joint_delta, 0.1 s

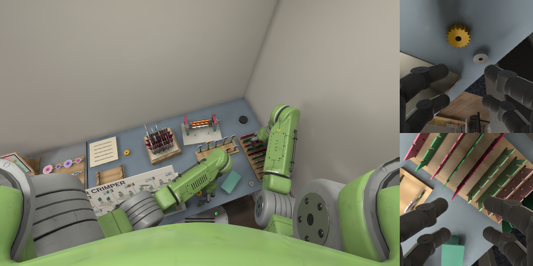R joints 16 -32 68 65 136 126 -119, 413 -295 165, 0 0 -100, -52 -85 0, 36, tips 18 -26 147, 18 26 147, -18 26 147, -18 -26 146. L joints -52 -29 66 43 133 137 -131, 204 2 83, -35 31 -88, -66 -75 0, 36, tips 19 26 146, 18 -26 146, -18 -26 147, -18 26 147. Torso joints 847. Base. Head 0 62. Camera 97 -3 895, 47 0 -88, 0 -100 0

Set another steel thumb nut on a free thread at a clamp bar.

R500501500499500500500501t500501500i500500500m500501500r500500500 L463470468547541467559499t500500500i500500500m500500500r500500500 B500500500
